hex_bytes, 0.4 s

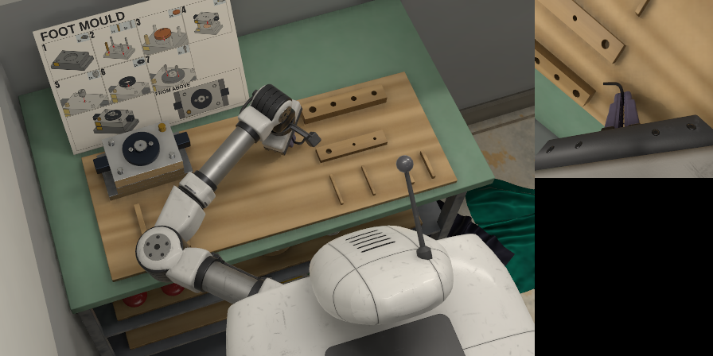R 58 1641 998, 19 96 22, -35 27 -90, 4. Base. Camera 1684, 0 88 48, 100 -1 0

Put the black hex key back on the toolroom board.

7FE80E8367EC7FE800FFF800800800
